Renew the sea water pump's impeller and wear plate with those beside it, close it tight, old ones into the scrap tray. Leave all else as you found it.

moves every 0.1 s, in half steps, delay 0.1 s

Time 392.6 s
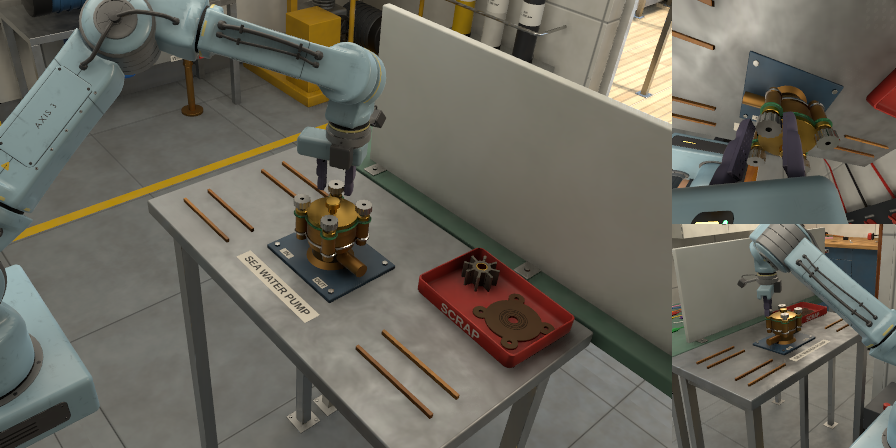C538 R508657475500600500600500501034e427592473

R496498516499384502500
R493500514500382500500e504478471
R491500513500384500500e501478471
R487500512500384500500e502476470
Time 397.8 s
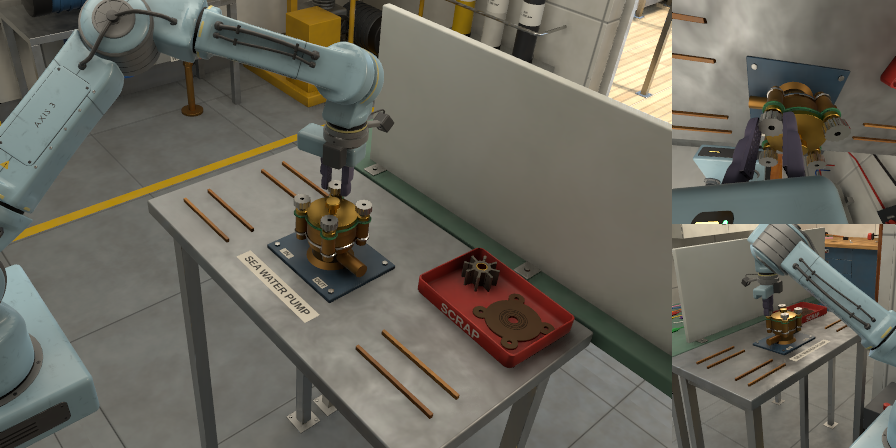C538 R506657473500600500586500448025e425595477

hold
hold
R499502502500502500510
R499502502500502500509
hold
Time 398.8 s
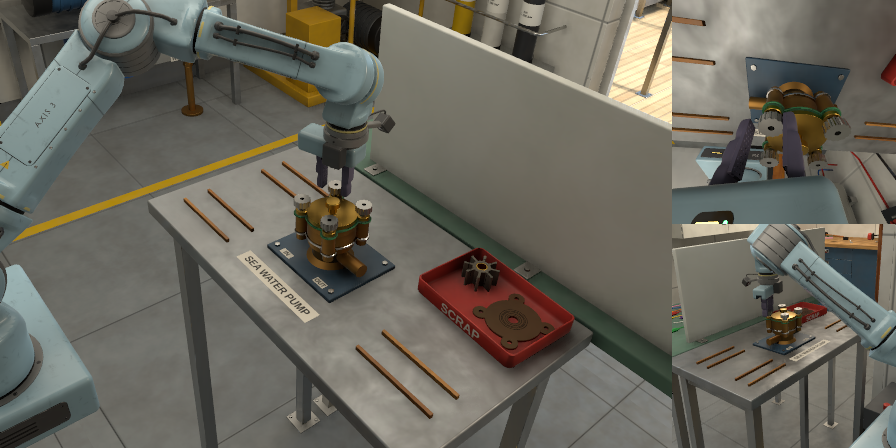C538 R507656473500600500585500447034e425595477

R498434490500490500500
R488422483500480500504
R473430469500460500500
R461450458500442500506
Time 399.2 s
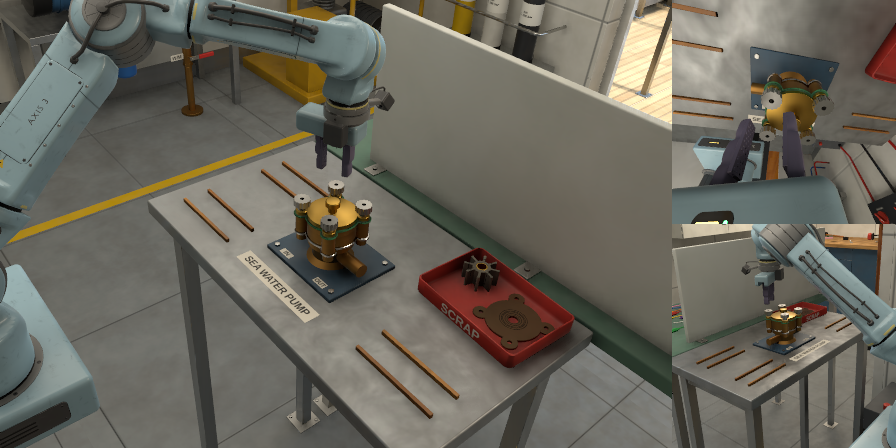C538 R505642470501600500590499457038e422585470

R453462451500434500500
R451466450499434502504
R454468450499432502500e458448445
R456470450500434500503
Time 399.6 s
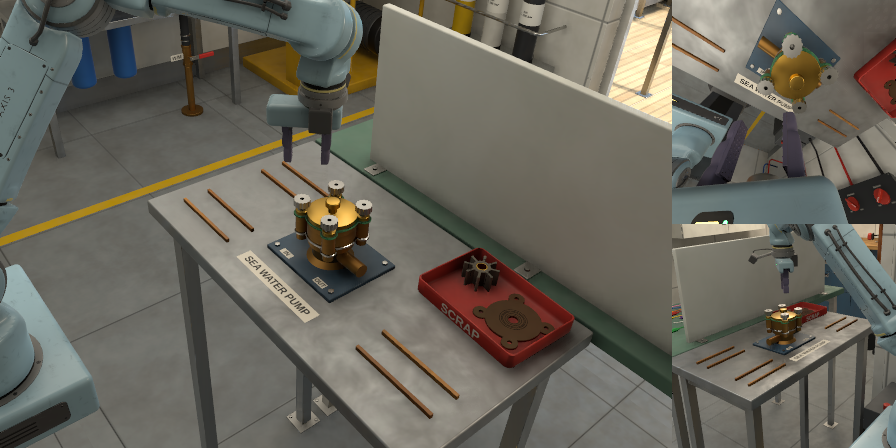C538 R495634459500600500600500506045e412572457

R455472452500434500500
R456472453499438502500
R467478463497452501500
R479486476498468499500
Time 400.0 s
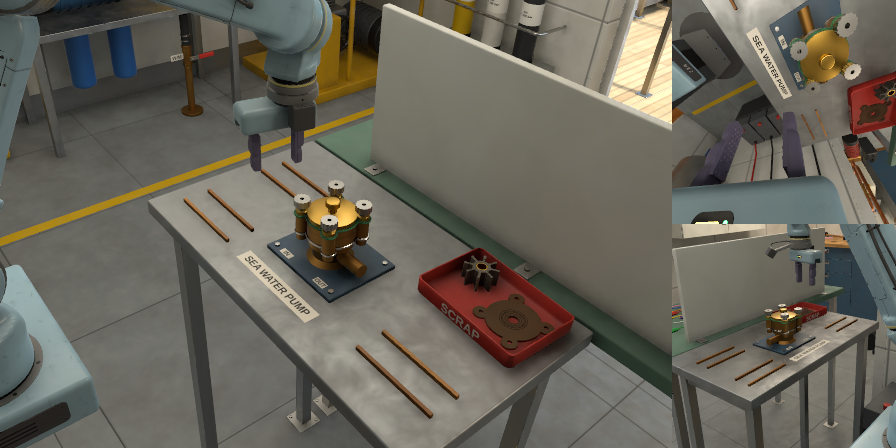C538 R485628449500600500586500551049e404563444

R488494489500484500500
R497498496
hold
hold
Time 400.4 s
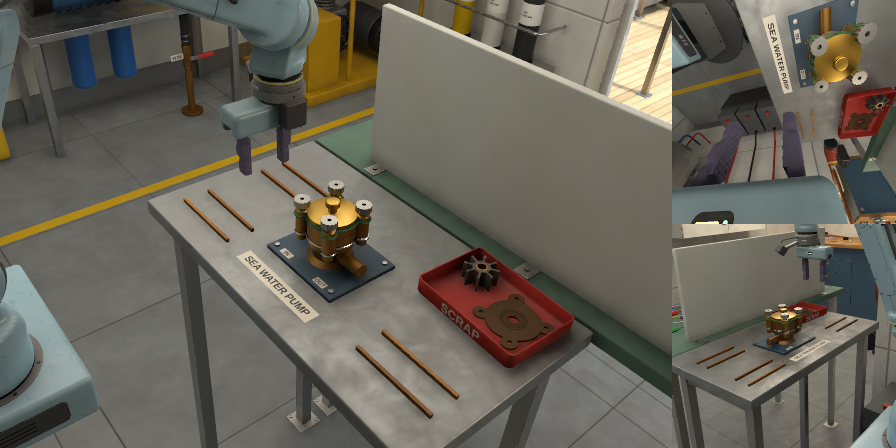C538 R483626447500600500580500560049e403562442

hold
hold
hold
hold
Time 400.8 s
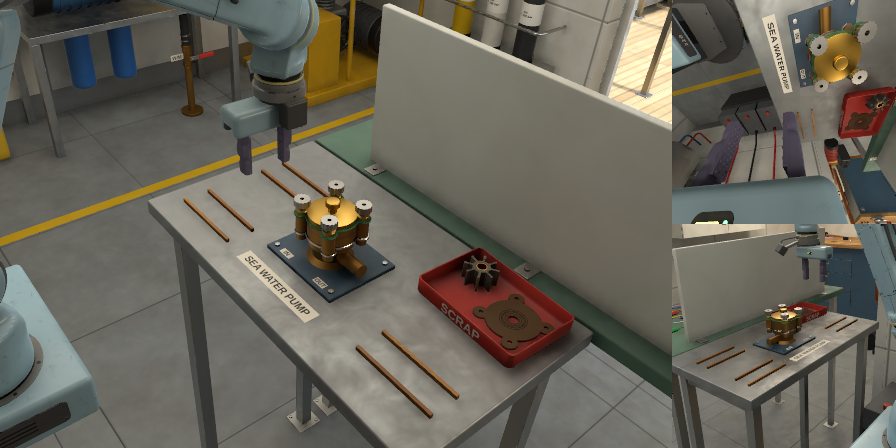C538 R483626447500600500580500560049e403562442

hold
hold
hold
hold
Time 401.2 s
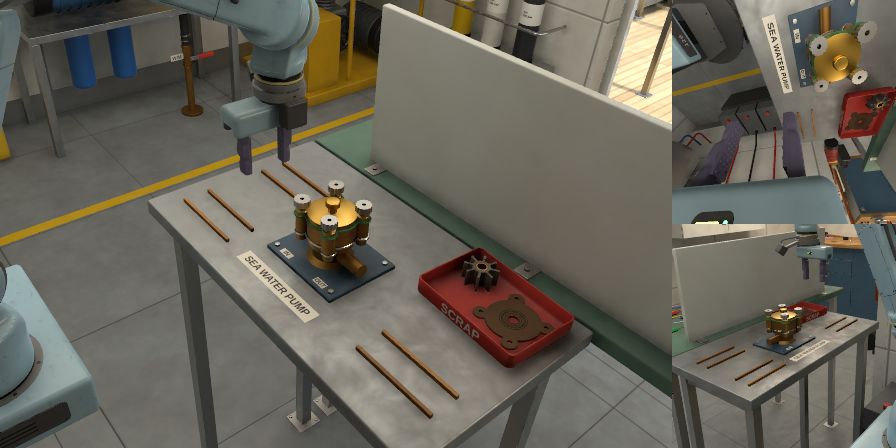C538 R483626447500600500580500560049e403562442

done
